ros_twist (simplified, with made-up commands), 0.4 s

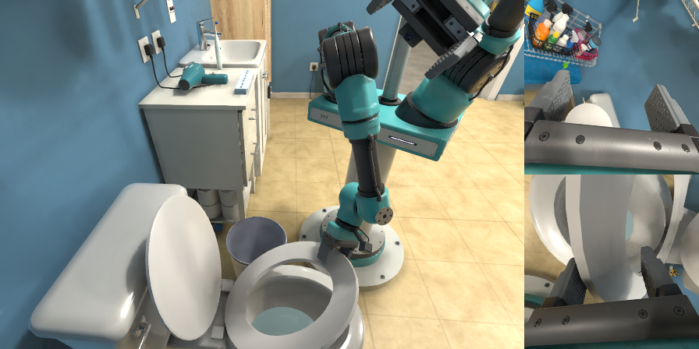R 531 110 167, 53 0 -85, 75 -46 47, 68. L 652 189 799, 98 -7 -18, 6 -80 60, 94. Camera 1040 284 868, -60 -52 -61, -64 77 -2

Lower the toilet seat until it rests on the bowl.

right_twist: {linear: {x: -0.039, y: 0.064, z: -0.222}, angular: {x: -0.32, y: -0.13, z: 0.13}}
right_gripper: {position: 0.071}
left_twist: {linear: {x: 0.000, y: 0.000, z: 0.000}, angular: {x: 0.00, y: 0.00, z: 0.00}}
left_gripper: {position: 0.094}
